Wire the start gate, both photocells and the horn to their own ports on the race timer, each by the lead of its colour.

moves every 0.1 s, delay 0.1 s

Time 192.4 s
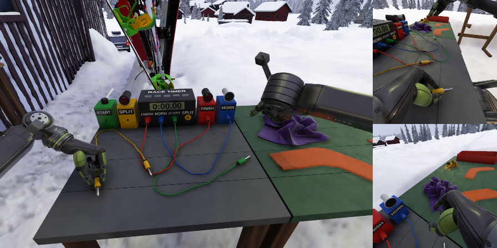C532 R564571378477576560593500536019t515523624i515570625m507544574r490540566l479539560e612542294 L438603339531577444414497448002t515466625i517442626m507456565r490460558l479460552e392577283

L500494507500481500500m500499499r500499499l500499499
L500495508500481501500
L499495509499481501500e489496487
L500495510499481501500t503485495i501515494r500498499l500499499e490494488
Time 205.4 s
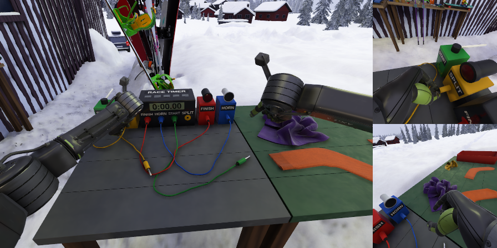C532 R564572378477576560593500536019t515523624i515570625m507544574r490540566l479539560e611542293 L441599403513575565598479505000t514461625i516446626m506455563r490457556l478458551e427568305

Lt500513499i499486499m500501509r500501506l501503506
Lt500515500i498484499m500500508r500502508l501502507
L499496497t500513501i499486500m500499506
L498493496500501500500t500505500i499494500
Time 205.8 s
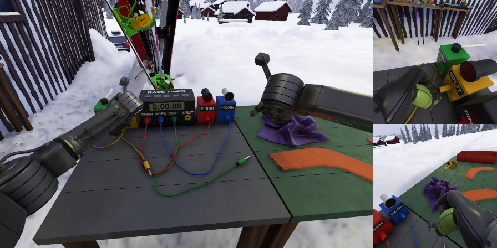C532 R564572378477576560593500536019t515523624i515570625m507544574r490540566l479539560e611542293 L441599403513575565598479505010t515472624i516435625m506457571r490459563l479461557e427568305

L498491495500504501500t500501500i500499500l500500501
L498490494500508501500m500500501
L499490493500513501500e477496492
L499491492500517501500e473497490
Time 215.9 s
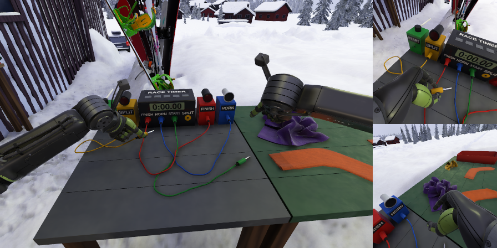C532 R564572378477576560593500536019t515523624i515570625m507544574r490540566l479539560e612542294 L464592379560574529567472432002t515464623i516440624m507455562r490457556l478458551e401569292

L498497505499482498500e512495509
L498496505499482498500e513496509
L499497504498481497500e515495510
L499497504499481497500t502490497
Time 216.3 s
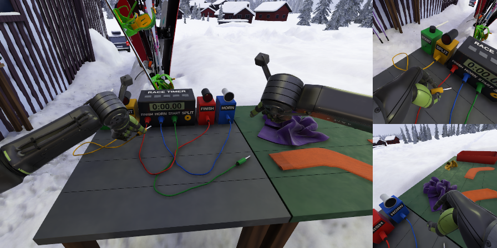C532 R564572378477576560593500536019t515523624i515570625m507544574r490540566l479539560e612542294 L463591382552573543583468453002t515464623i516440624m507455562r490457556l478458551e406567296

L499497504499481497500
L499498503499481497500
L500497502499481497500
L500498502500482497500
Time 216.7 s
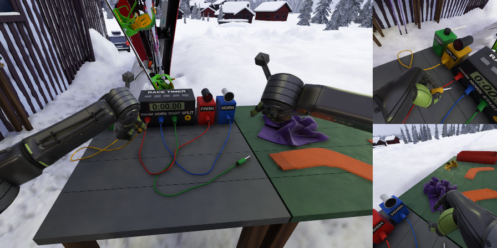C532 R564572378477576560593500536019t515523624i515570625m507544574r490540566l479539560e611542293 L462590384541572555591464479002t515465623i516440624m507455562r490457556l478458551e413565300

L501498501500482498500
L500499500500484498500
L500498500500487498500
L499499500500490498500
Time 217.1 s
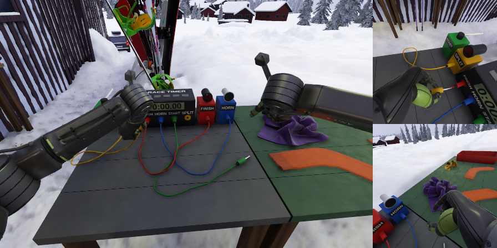C532 R564572378477576560593500536019t515523624i515570625m507544574r490540566l479539560e611542293 L462590386529571564592461503002t515465623i516440624m507455562r490457556l478458551e421565303

L500498499500493499500
hold
hold
hold
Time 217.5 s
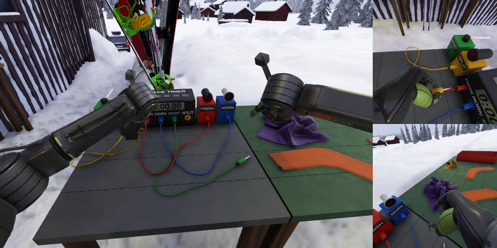C532 R564572378477576560593500536019t515523624i515570625m507544574r490540566l479539560e611542293 L462590386524571566591460510002t515465623i516440624m507455562r490457556l478458551e424565304

B500498500
B500489499
B501476497
B501462496
B502452495
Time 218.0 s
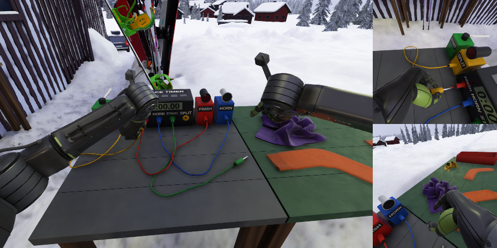C532 R564571378477576560593499536019t515523624i515570625m507544574r490540566l479539560e613542294 L462590386524571566591459510002t515465623i516440624m507455562r490457556l478458551e426565305

B502447495
B502447495
B501450495
B501458495
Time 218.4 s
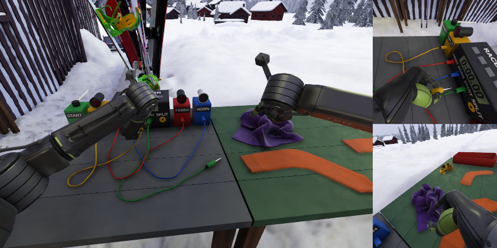C532 R564572378477576560593500536019t515523624i515570625m507544574r490540566l479539560e611542293 L462590386524571566591460510002t515465623i516440624m507455562r490457556l478458551e423565304

B501469496
B501482498
L496500499
hold
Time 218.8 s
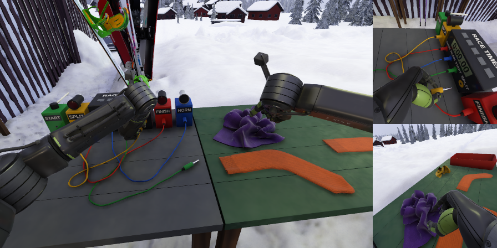C532 R563572378476576560593500536019t515523624i515570625m507544574r490540566l479539560e609541294 L461590386524571566591460510002t515465623i516440624m507455562r490457556l478458551e422565304

hold
hold
hold
hold
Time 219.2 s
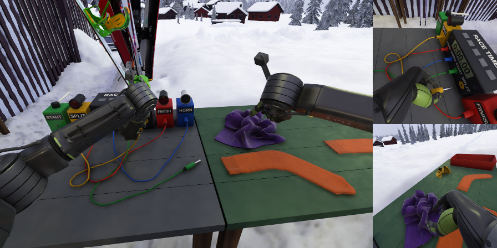C532 R564571378477576560593500536019t515523624i515570625m507544574r490540566l479539560e612542294 L462590386524571566591460510002t515465623i516440624m507455562r490457556l478458551e424565304

hold
hold
L496507509
L495515518
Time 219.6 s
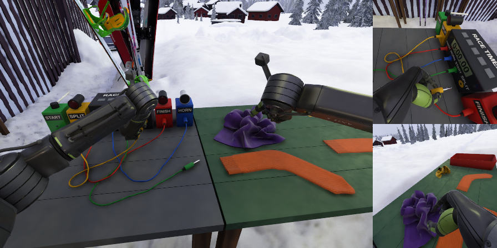C532 R564572378477576560593500536019t515523624i515570625m507544574r490540566l479539560e611542293 L462590386524571566591460510002t515465623i516440624m507455562r490457556l478458551e424565304

R500499499 L496519517
L498517510501499500500t503487496i502512496
L499510503t503489497i501510497
L499502500t503490497
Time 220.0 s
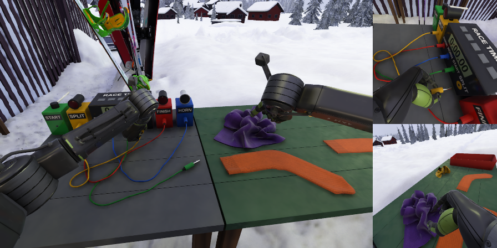C532 R564572378477576560593500536019t515523624i515570625m507544574r490540566l479539560e611542293 L460598392524571566591460511002t516464623i516440624m507455562r490457556l478458551e428568305

R499498499 Lt502491497
Lt501491497
hold
L498499503500499500500
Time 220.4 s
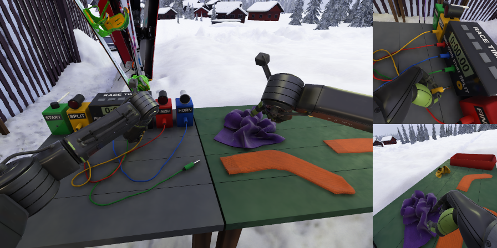C532 R564572378477576560593500536019t515523624i515570625m507544574r490540566l479539560e611542293 L460598393523571567591460511002t517464624i516440625m507455562r490457556l478458551e428568305

L498499508501498500500
L499499510502498500500
L499500510501498500500
L498499508
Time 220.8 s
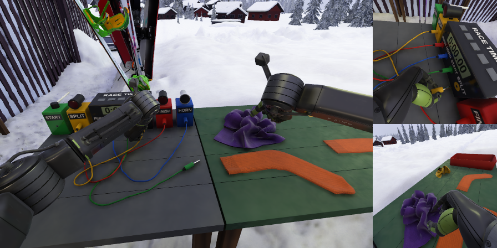C532 R564572378477576560593500536019t515523624i515570625m507544574r490540566l479539560e611542293 L460599396522570568591460512002t517464624i516440625m507455562r490457556l478458551e431568306

L499498505
hold
L499499499
Lt500491497
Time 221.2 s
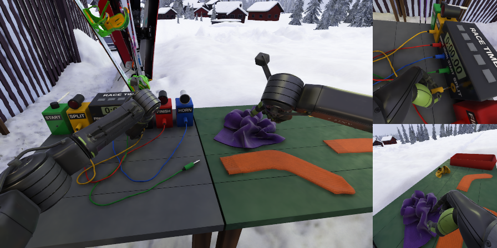C532 R564572378477576560593500536019t515523624i515570625m507544574r490540566l479539560e611542293 L460599399521570568591460513002t517464624i516440625m507455562r490457556l478458551e434567306

hold
L499499499501500500500
L500499500
L500499500501502500500
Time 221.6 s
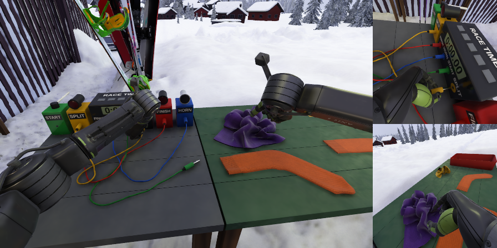C532 R564572378477576560593500536019t515523624i515570625m507544574r490540566l479539560e611542293 L460599399521570569591460513002t516464624i516440625m507455562r490457556l478458551e433567306

L500498501
L499499502
L499498502
L499498501
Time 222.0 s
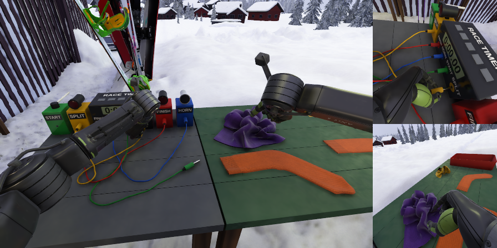C532 R564572378477576560593500536019t515523624i515570625m507544574r490540566l479539560e611542293 L460599400522569569591460511002t516464624i516440625m507455562r490457556l478458551e433567306

L499499501
L499499502
L499499502
L499499502
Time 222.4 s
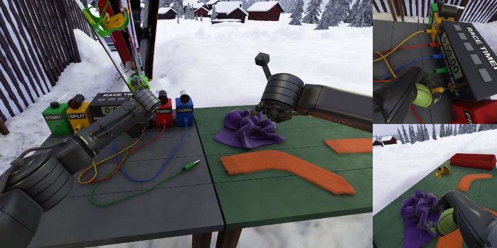C532 R564572378477576560593500536019t515523624i515570625m507544574r490540566l479539560e611542293 L460599401522569569591460511002t516464624i516440625m507455562r490457556l478458551e435567306

L498499502
L499498502
L499499502
L499499502t500491497
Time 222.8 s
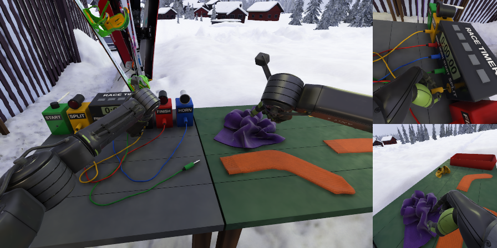C532 R564572378477576560593500536019t515523624i515570625m507544574r490540566l479539560e611542293 L460599403522569569591460511002t516464624i516440625m507455562r490457556l478458551e436566307

hold
hold
L499499500t500490497i502512496
Lt500491497i502511496
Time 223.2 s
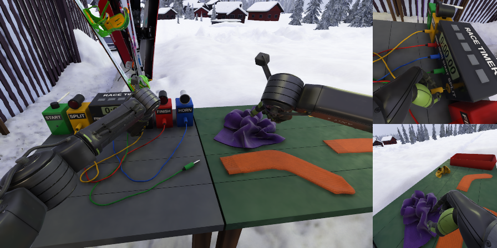C532 R564572378477576560593500536019t515523624i515570625m507544574r490540566l479539560e611542293 L459599403522569569591460511002t515464623i516440625m507455562r490457556l478458551e437566307

Lt501488496i502513495
L499499499t502485495i503516494
Lt502484494i503517494
Lt502483494
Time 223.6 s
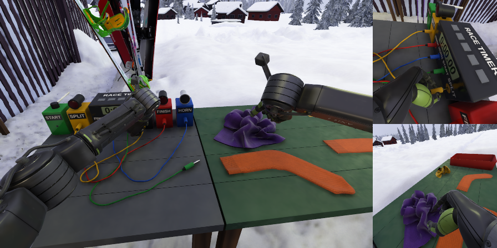C532 R564572378477576560593500536019t515523624i515570625m507544574r490540566l479539560e611542293 L459599403522569569591460511001t515464623i516440624m507455562r490457556l478458551e437566307

hold
L500499499
hold
Lt501489496i502513495
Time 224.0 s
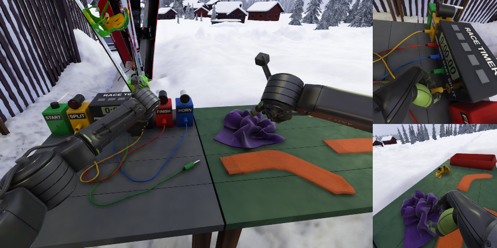C532 R564572378477576560593500536019t515523624i515570625m507544574r490540566l479539560e611542293 L459599403522569569591460511001t515464623i516440625m507455562r490457556l478458551e437566307

L500499500t501491497i502510496
L500498501i502510497
Lt501491497
Lt501489496i501512496
